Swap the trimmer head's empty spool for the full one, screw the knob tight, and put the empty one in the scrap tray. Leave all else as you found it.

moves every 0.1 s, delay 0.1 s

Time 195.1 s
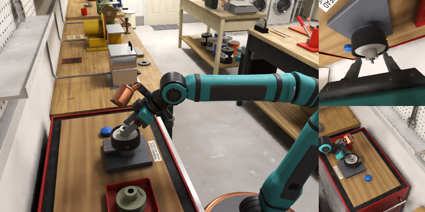C530 R471639448429571503495500400062

R488477522500493488500
R477493530500490483500
R471504534501488481500
R472510534501488480500
R474514533502488481500
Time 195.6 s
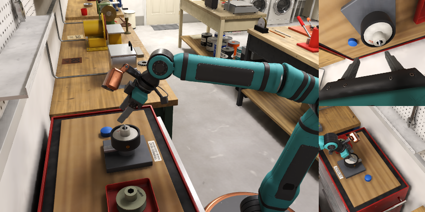C530 R468628455441580498504500400073

R476519531503489481500
R477525530504489481500
R479530528504489481500
R480534528505488481500
R482536526505488481500
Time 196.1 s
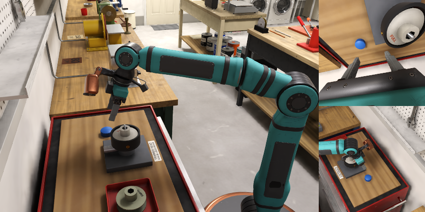C530 R455638470469595493523500403073

R483536524506489481500
R488535520506490483500
R493531514506491486500
R498523507504494490500
R501512503
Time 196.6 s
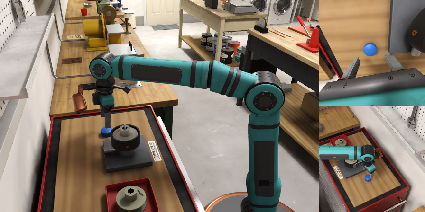C530 R448653480495600498539500408073

R501503501501499498500
R502499500
hold
hold
R501507499
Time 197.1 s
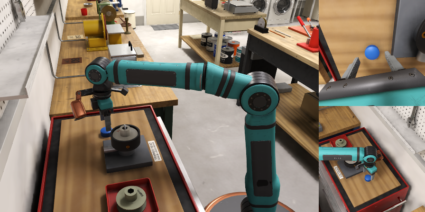C530 R448657480500600500541500409073

R501516499
R501523499
R502523499
R502518499
R502513499
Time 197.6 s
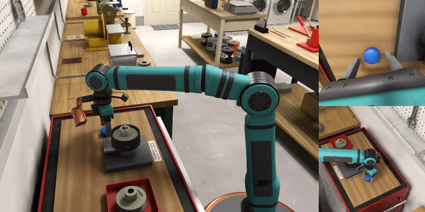C530 R448664480500600500541500409073

R501507500
hold
hold
R501499500500500500460
R501498500500500500460
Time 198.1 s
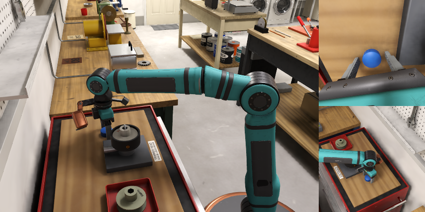C530 R448667480500600500541500409073

R501498500500500500460
R502498499500500501460
R502499499500500501490
R502499499500500500490
R501498500500500500490
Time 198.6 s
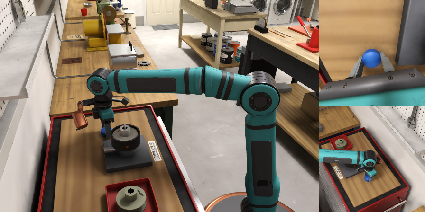C530 R448667480500600500541500409047

hold
hold
hold
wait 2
R502487500500496500500
R502474499500491500500
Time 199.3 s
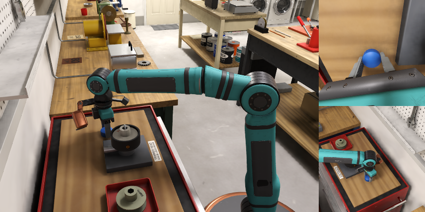C530 R448667480500600500541500409047

R505458495500485500500
R508448491500482500500
R513444484500480500500
R517445478500479500500
R522450471500478500500
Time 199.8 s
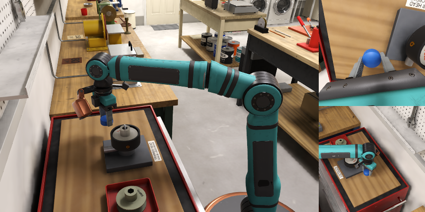C530 R450649477500600500561500421047

R526456466500478500500
R529463461500478500500
R531470459500479500500
R533480456500479500500
R533488456499480500500
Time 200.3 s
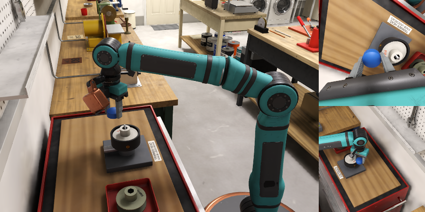C530 R460634463500600500581501442047

R530495460499482500500
R524499468499486499500
R515500481
R508500491500496500500
R503499497500499500500
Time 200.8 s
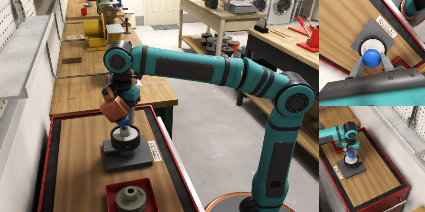C530 R471631448500600500593500463047

hold
hold
hold
R502502500
R502506500
R502507500
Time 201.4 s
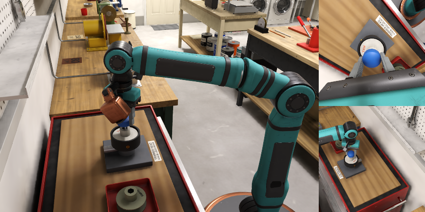C530 R472631448500600500593500464047

R502506500
R502506500
R502506500
hold
hold
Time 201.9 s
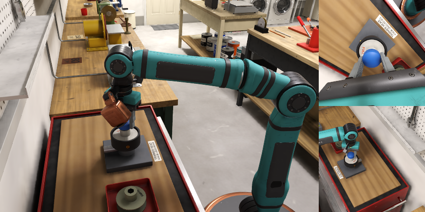C530 R472635448500600500593500464047

R501500500
hold
hold
R501500500500523501500
R501500500500546501500
R501500500500565501500
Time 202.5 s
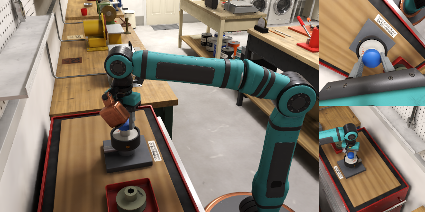C530 R472635448500600500588500453047

R501499500500571501500
R501499500500572500500
R501499500500572500500
R501499500501571500500
R501499500501571500500
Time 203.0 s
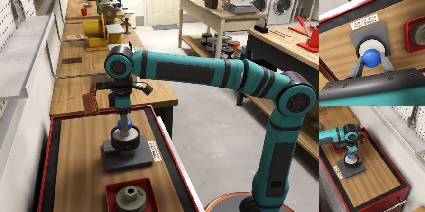C530 R472635448500600499506499400047

R502499500501571500500
R502499500501571500500
R502500500501571500500
R502500500500572500500
R502500500500572500500
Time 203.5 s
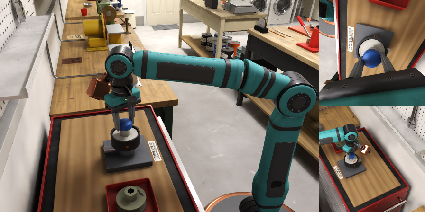C530 R472635448500600500417500444047

R502500500500572499500
R502499500500571499500
R502499499500571499500
R502499499500571499500
R502499499500571499500
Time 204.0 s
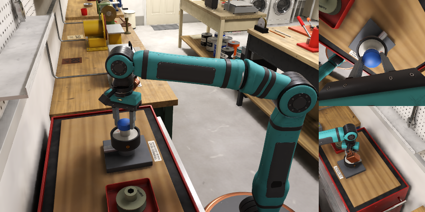C530 R472636448500600500406500535047

R501499499500571500500
R501499499500567500500
R501499499499548500500
R501499500499526500500
hold
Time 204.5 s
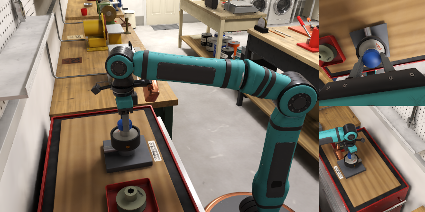C530 R472636448500600500476500597047

hold
hold
R501499500500477500511
R501499500500453500500
R501499499500434500500
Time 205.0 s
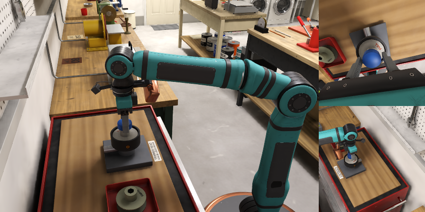C530 R472636448500600500472500596058

R502499499500430500500
R502499499500429500500
R502499500500429500500
R501499500500429500500
R501499500500429500500
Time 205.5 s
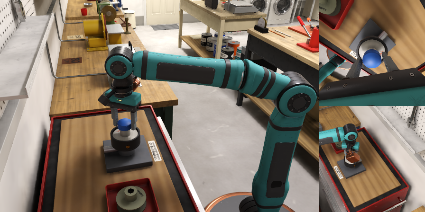C530 R472636448500600500407500536058

R501498500500429500500
R502498500500428501500
R502498500500428501500
R502499500500429501500
R502499500500429500500
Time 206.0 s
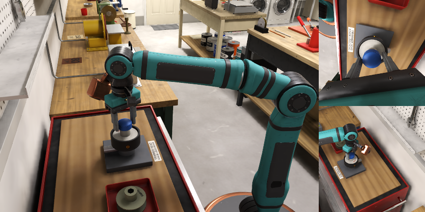C530 R472636448500600500429500430058

R501499500500429500500
R501499500500429500500
R501498499499429500500
R502498499499429500500
R502498500500429500500
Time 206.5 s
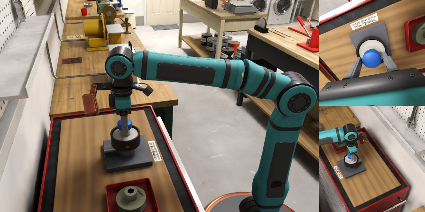C530 R472636448500600500525500403058

R502499500500429500500
R501499500500429500500
R501499500500429500500
R501499500500429500500
R502499500500428500500
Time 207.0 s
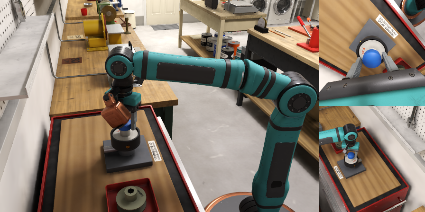C530 R472636448500600500596500472058

R502499499500428499500
R501499499500429499500
R501498499500429500500
R501498500500429500500
R502498500500433500500
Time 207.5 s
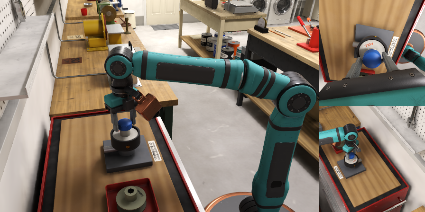C530 R472636448500600500579500561058

R502499500500452500500
R501499500500478500460
R501499500501515500460
R501499500501544500460
R501499500501563500490
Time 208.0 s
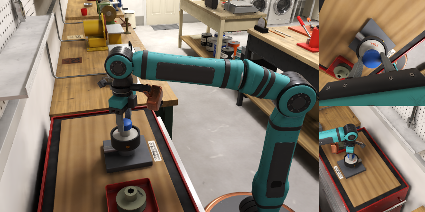C530 R472636448500600499539500592048

R501499500501570500490
R501499500501572500490
R501499500500572500500
R501499500500571500500
R501499500500571500500
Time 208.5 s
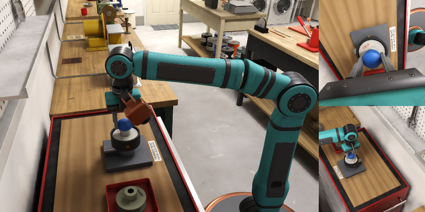C530 R472636448500600500599500516048

R501499500500571500500
R501499500500572500500
R501499500500572500500
R501499500500571500500
R501499500500571500500
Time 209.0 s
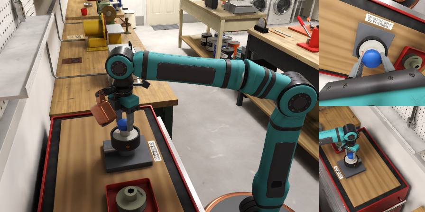C530 R472636448500600500571500430048

R501499500500571500500
R501499500500571500500
R501499500500571500500
R501499500500571500500
R501499500500572500500
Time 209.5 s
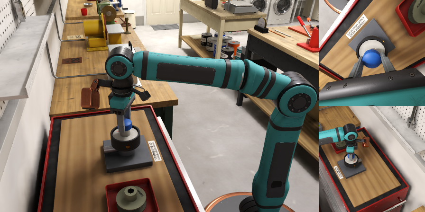C530 R472636448500600501465500406048

R501499500500572500500
R501499500500572500500
R501499500500571500500
R501499500500571500500
R501499500500571501500
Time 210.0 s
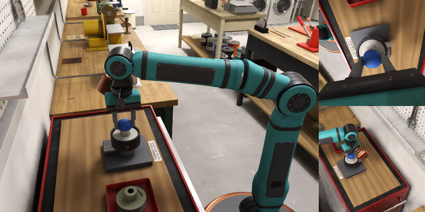C530 R472636448500600500401501483048

R501499500500571501500
R501499500500571500500
R501499500500571500500
R501499500500572500500
R501499500500568501500
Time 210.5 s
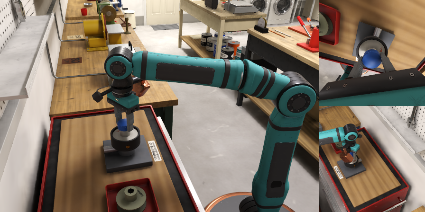C530 R472636448501600500436500576048

R501498500500548500500
R501498500500526500500
hold
hold
hold
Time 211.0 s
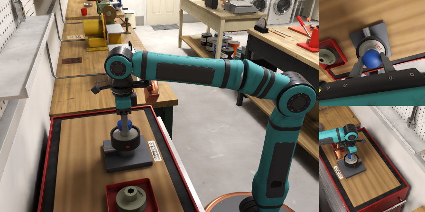C530 R472636448501600500484501599048

hold
R501498500500476501510
R501498500500453501500
R502499500500434500500
R502499500501430500500
R502499499501429500500
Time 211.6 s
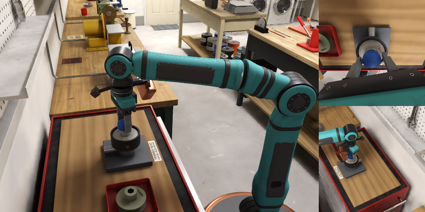C530 R472636448500600499446501584058

R502498499500429501500
R502498499500428501500
R502499500500428501500
R501499500500429500500
R501499500500429500500
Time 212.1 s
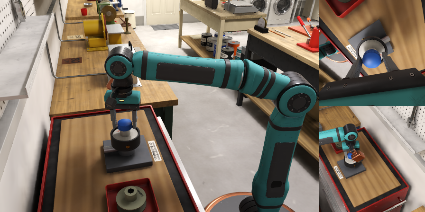C530 R472636448500600500400500495058

R501499500500429500500
R502499500500429501500
R502498500500429501500
R502498500500429500500
R502498500500429500500
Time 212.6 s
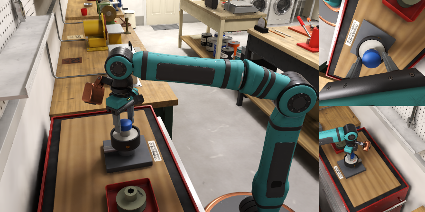C530 R472636448500600500454500411058

R501499500500429500500
R502499500499429500500
R501499500500429500500
R502499500500429500500
R501499499500428500500
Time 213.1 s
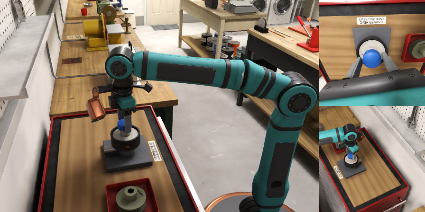C530 R472636448500600500553500415058

R502499499500428500500
R501499500500429499500
R501499500500429499500
R501498500500429499500
R502498500500429500500
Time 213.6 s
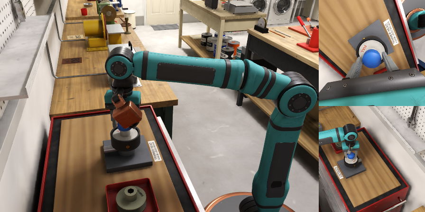C530 R472636448500600500600500504058

R502498500500429500500
R502499500500429500500
R501499499500432500500
R501499499500452500500
R502498500500478500460
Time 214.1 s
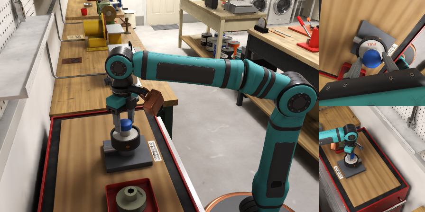C530 R472636448500600500548500588058

R502499500500515500460
R502499500500544500460
R502499500501563500490
R502499500500570500490
R502499500500572500490
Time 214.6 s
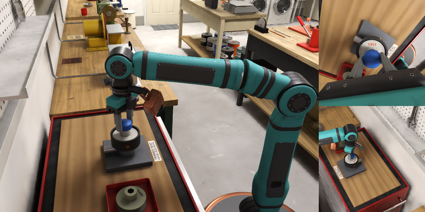C530 R472636448500600500563500578047

R501499500500572500500
R501499500500572500500
R501499500500571500500
R501499500500571500500
R501499500500571500500
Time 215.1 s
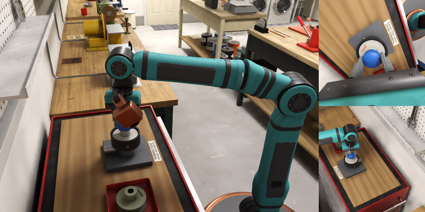C530 R472636448500600500599500484046

R501499500500571500500
R501499500500571500500
R501499500500571500500
R501499500500572500500
R501499500500572500500
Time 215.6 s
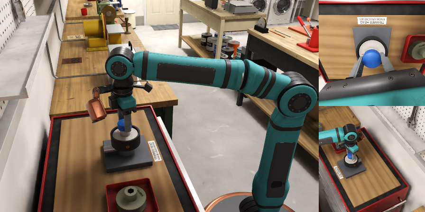C530 R472636448500600500537500407046

R501499500500572500500
R501499500500571500500
R501499500500571500500
R501499500500571500500
R501499500500571500500
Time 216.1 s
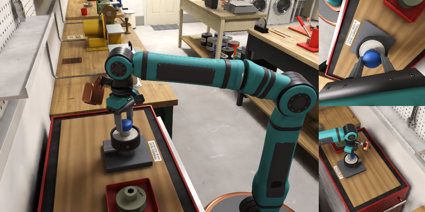C530 R472636448500600500446500416046

R501499500500571501500
R501499500500571501500
R501499500500572501500
R501499500500572501500
R501499500500571500500
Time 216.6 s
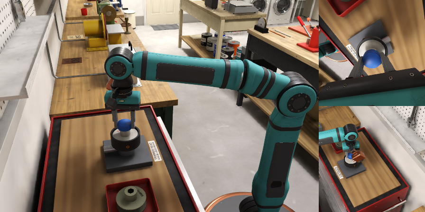C530 R472636448501600500400501504046

R501499500500571500500
R501499500500571500500
R501499500501568500500
R502499500501548500500
R502499500501526500500
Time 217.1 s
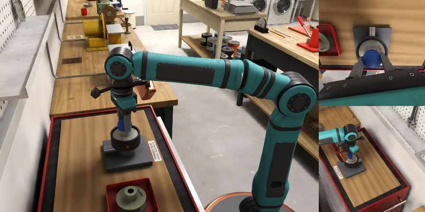C530 R472636448500600500453501588046

hold
hold
hold
R502499500500477500511
R502499500500453500500
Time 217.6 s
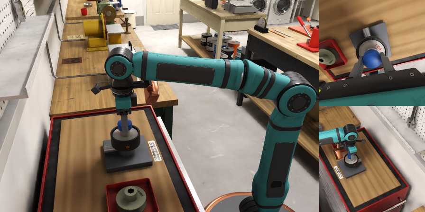C530 R472636448500600500484500599046

R501498500500434500500
R501498500501429501500
R501498500501429501500
R502499500500429501500
R502499499500429500500
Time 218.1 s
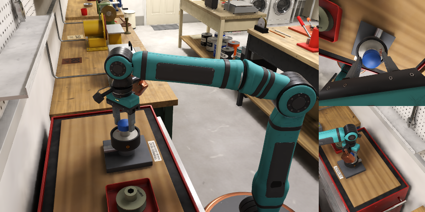C530 R472636448500600500416500555057

R501499500500429500500
R501499499500429501500
R502498500500429501500
R502498500500429501500
R502498500500429500500
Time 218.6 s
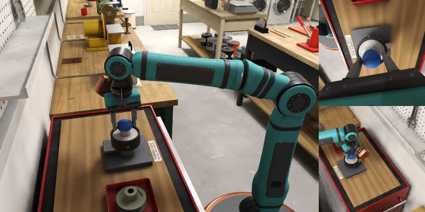C530 R472636448500600500411500455057

R501499500500429500500
R501499500500429500500
R502499500500429500500
R502499500500429500500
R502499500499428500500
